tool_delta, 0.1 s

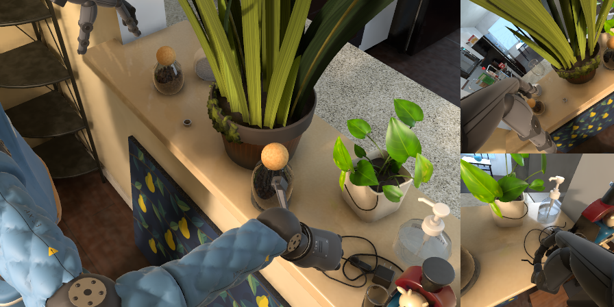R 148 789 492, -14 91 40, 98 18 -7, 0, tips 18 39 108, 24 50 109, 6 45 63, -14 43 57. L -252 548 845, 0 100 0, -78 0 -62, 96, tips 17 13 122, 29 -106 123, 6 -107 125, -18 -107 121. Camera 833, 0 73 69, 100 0 0

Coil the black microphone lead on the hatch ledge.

R511499489508517496500t500506497i500494496m500500500r500500500 L500500500500500500500
